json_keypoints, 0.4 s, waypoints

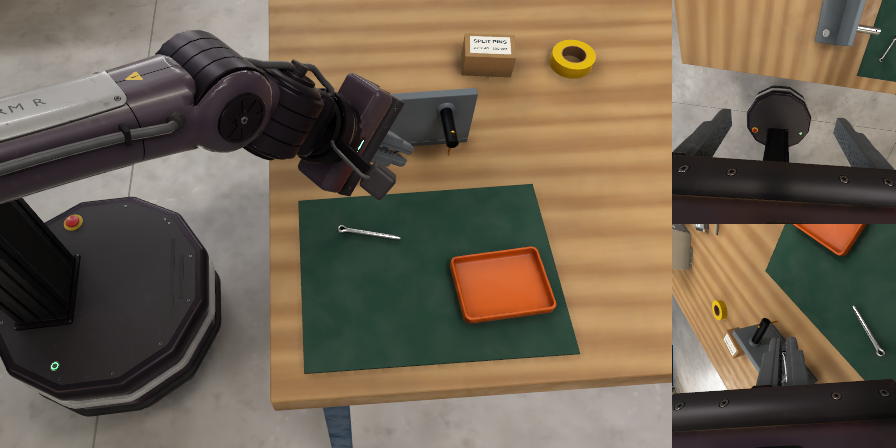R 638 -265 140, 60 29 -75, -57 -50 -65, 5. L 512 0 341, 0 0 -100, 0 -100 0, 110. Camera 540 -680 686, 3 52 -86, 99 -12 -4
{"right": {"points": [565.8, -299.8, 229.8, 644.8, -258.9, 148.3, 630.6, -271.2, 132.1]}, "left": {"points": [512.0, 0.0, 461.1, 511.8, -64.7, 341.0, 511.8, 65.3, 341.3]}}

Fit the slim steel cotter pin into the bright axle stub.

{"right": {"points": [543.2, -293.6, 218.4, 633.4, -242.7, 157.0, 630.0, -256.9, 143.4]}, "left": {"points": [512.0, 0.3, 461.0, 512.0, -64.6, 341.0, 511.9, 65.4, 341.1]}}
